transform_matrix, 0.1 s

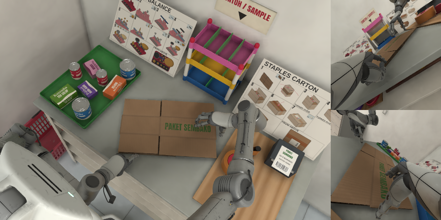R 717 -169 869, -3 21 -98, -13 97 21, 104, tips 9 -10 133, 25 112 135, 7 113 135, -11 113 131. L 390 62 826, 34 -3 -94, -94 8 -34, 0, tips 27 -86 102, 31 -118 132, 5 -44 71, -11 -40 63. Base. Camera 79 -226 2024, 46 21 -86, 50 -86 6
right matrix: -0.991 -0.128 -0.031 0.717 -0.132 0.969 0.208 -0.169 0.003 0.210 -0.978 0.869; gripper: 0.104; thumb: 0.009 -0.010 0.133; index: 0.025 0.112 0.135; middle: 0.007 0.113 0.135; ring: -0.011 0.113 0.131
left matrix: -0.081 -0.936 0.341 0.390 -0.997 0.076 -0.028 0.062 0.000 -0.343 -0.940 0.826; gripper: 0.000; thumb: 0.027 -0.086 0.102; index: 0.031 -0.118 0.132; middle: 0.005 -0.044 0.071; ring: -0.011 -0.040 0.063
base: 0.000 0.000 0.000

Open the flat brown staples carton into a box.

right matrix: -0.992 -0.121 -0.026 0.718 -0.124 0.972 0.202 -0.167 0.001 0.203 -0.979 0.848
left matrix: -0.081 -0.936 0.341 0.392 -0.997 0.075 -0.029 0.064 0.002 -0.343 -0.940 0.808; thumb: 0.027 -0.085 0.102; middle: 0.006 -0.044 0.070; ring: -0.011 -0.040 0.064
